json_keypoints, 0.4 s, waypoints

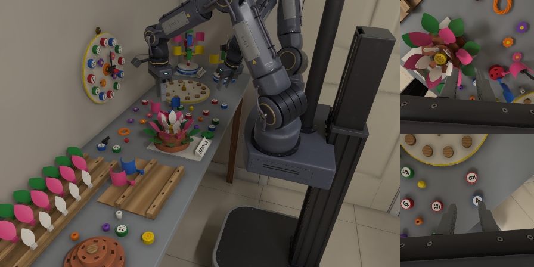R 331 -228 117, 28 -20 -94, -60 -80 -1, 36. L 497 77 173, -2 -1 -100, 72 -69 -1, 29. Base. Camera 52 1056 680, 24 -81 -53, -95 -31 4
{"right": {"points": [297.5, -204.6, 229.9, 348.1, -206.1, 117.5, 314.6, -250.7, 116.9]}, "left": {"points": [499.8, 78.2, 293.4, 514.6, 59.9, 173.2, 479.3, 93.5, 173.7]}, "base": [0.0, 0.0, 0.000]}

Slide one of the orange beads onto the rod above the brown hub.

{"right": {"points": [318.3, -63.2, 169.7, 386.1, -72.9, 67.3, 356.2, -120.1, 67.2]}, "left": {"points": [480.1, 214.4, 293.2, 483.6, 190.7, 173.1, 465.2, 236.0, 173.5]}, "base": [-0.1, 0.1, 0.000]}
